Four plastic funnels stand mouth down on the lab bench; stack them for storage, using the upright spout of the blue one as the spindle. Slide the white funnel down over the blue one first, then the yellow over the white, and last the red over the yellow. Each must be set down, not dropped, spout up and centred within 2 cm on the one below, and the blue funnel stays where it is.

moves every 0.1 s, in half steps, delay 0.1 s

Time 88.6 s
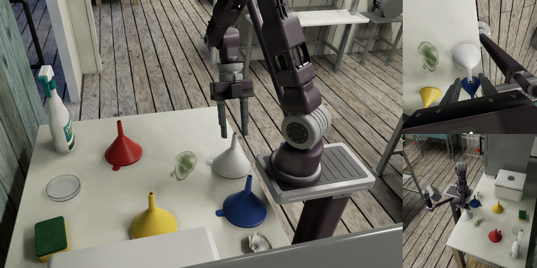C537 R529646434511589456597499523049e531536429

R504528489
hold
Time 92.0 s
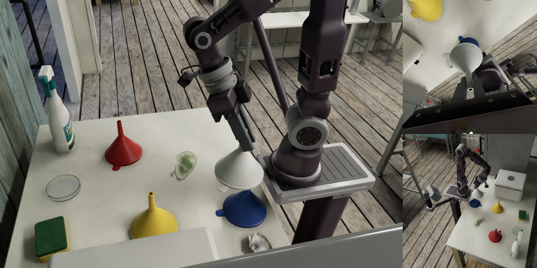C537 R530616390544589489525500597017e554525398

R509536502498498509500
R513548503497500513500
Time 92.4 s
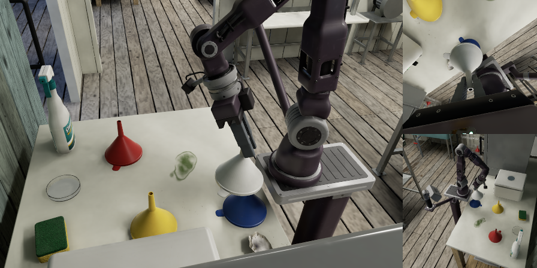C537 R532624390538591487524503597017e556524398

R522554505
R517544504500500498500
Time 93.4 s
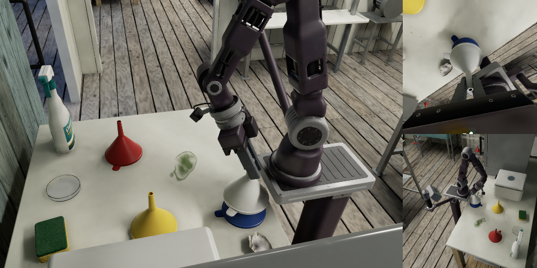C537 R537639392544589489524500597017e541527399

hold
hold
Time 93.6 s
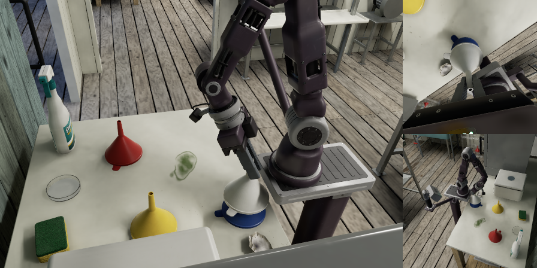C537 R537639392545589489524500597017e540527399

hold
hold
hold
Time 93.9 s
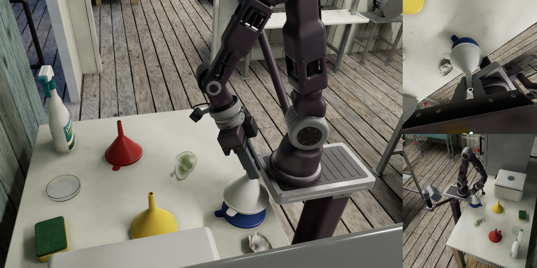C537 R537639391544589489524500597017e541527399

R500502500500500500533
hold
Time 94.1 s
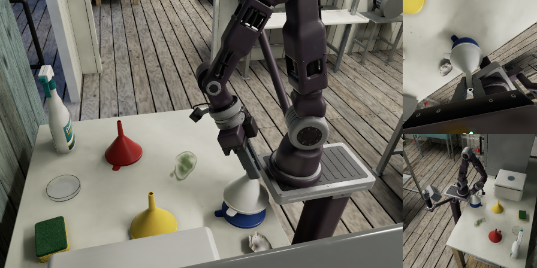C537 R537639391544589489524500597027e541527399

hold
hold
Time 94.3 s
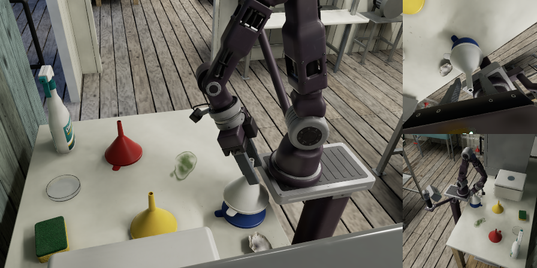C537 R537639391544589489524500597050e540527399

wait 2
R488486503
R472472504502502500500
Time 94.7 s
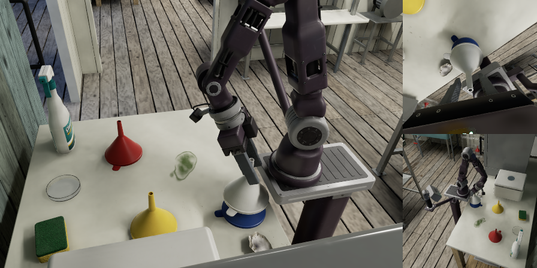C537 R537639392544589489524500597050e540527399

R450456506507514503500
R435448503512528507500
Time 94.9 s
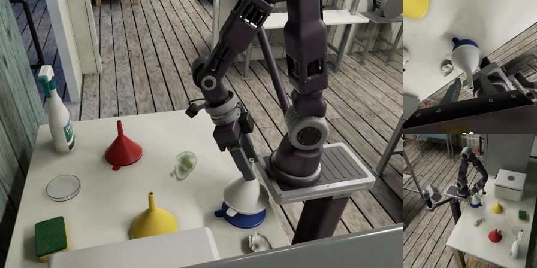C537 R532634392544589489527499596050e542527400

R430452498519548512500
R437466494524562515500
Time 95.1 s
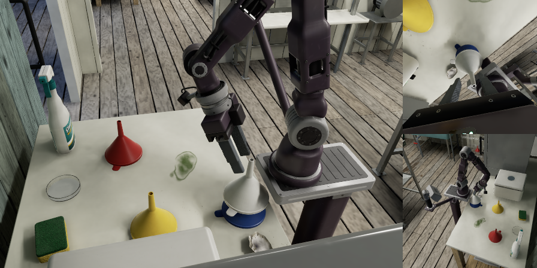C537 R525629392538592488541494591050e545526400

R442480491526572516500
R446486490523574517500
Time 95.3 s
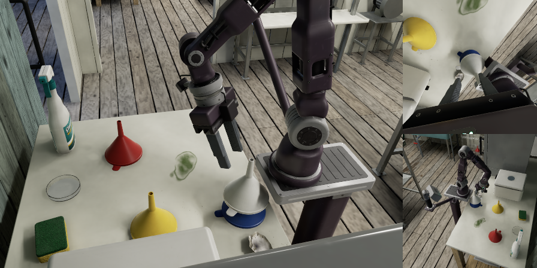C537 R520627392532594488557491582050e547526399

R448492488518576516500
R447494486514578517500
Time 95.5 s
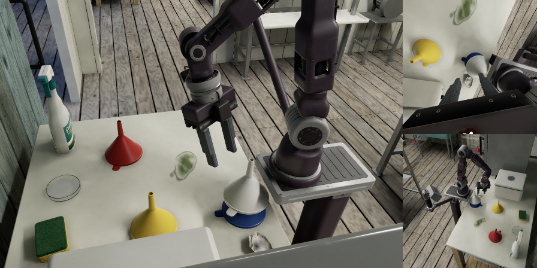C537 R514625390522597488581489558050e550525399

R449498483512578518500
R449502483508578517500
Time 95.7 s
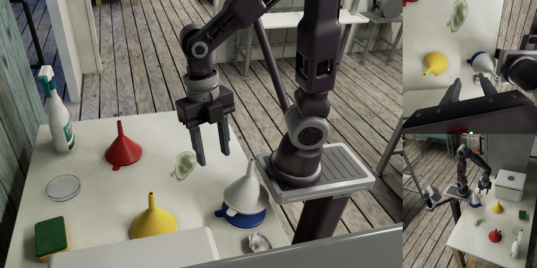C537 R508625389513598488594492534050e552525398

R450506481504578516500
R450508481502578516500
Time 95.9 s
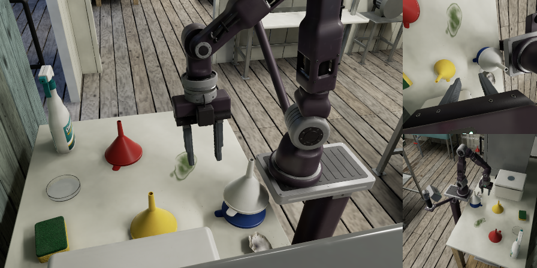C537 R505626387506599488599495514050e552525398

R452510480498578517500
R450514481496578517500
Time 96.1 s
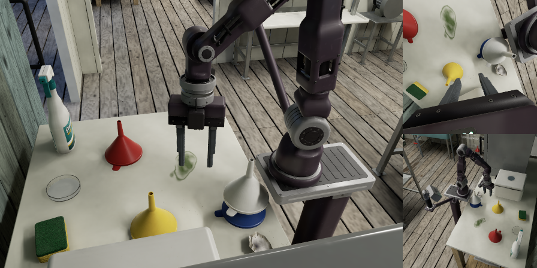C537 R500626385498599488599501488050e552525398

R453516482492578518500
R455516482488576517500
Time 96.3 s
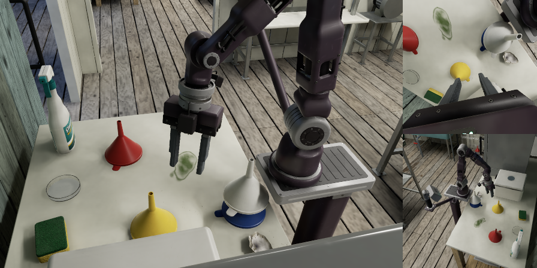C537 R494628383486598488589507455050e552525397

R455518482484576518500
R455520484481576517500
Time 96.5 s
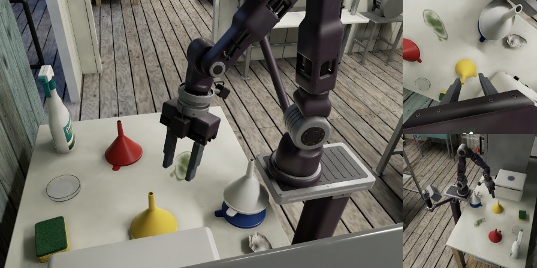C537 R489630381477597488574509433050e551525397

R458520487479570515500
R460520489477566516500
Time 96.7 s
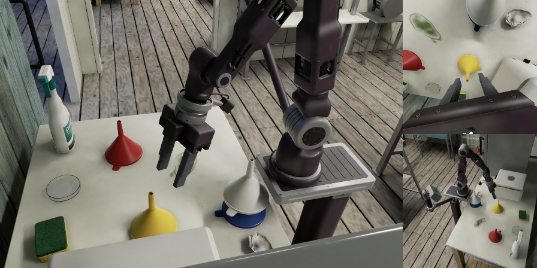C537 R486632380471595488559508420050e550525396

R469518491478554513500
R479512490484538510500
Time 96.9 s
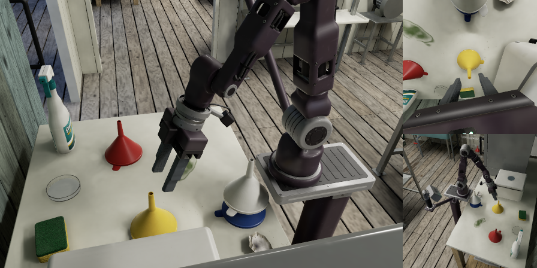C537 R481634379462592488537503407050e547526394

R489506496491522506500
hold
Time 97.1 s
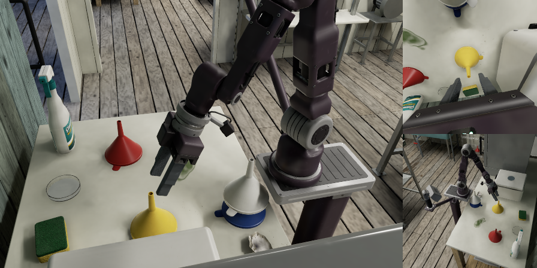C537 R480635378460591488530501404050e547526392

hold
R499500502
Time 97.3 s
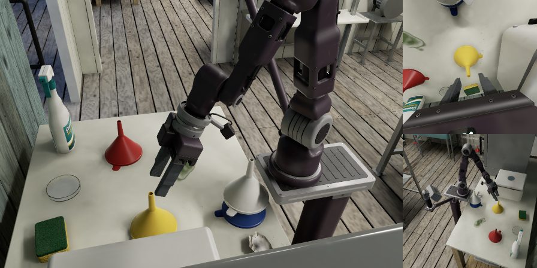C537 R480635378459590488527500404050e547526390

hold
R498504500
R494516499
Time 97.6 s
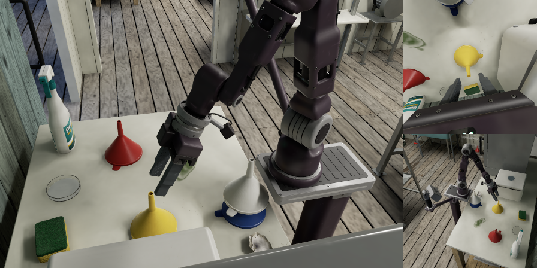C537 R480635378459590488527500404050e547526389

R487532499
R481550496
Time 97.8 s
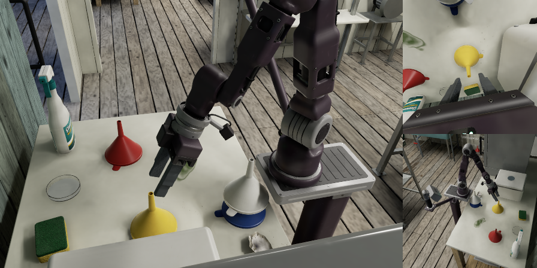C537 R479637378459590488528500404050e544527386

R477558497500500500482
R477558497
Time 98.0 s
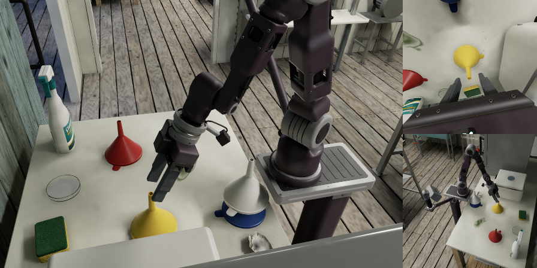C537 R477643378459590488528500404050e537531380

R481550496
R486538495
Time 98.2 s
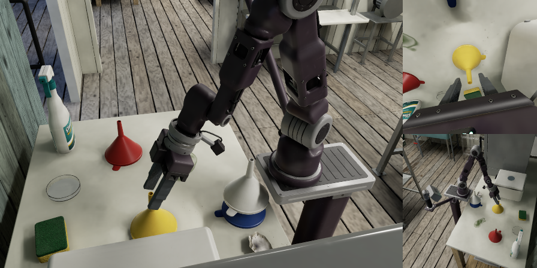C537 R475647378459590488528500404044e533532378

R491522496
R496510499
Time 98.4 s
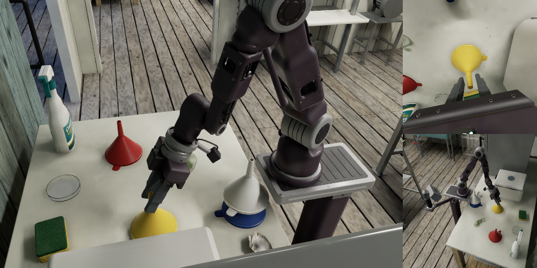C537 R473651377459590488527500404032e529536374

hold
hold
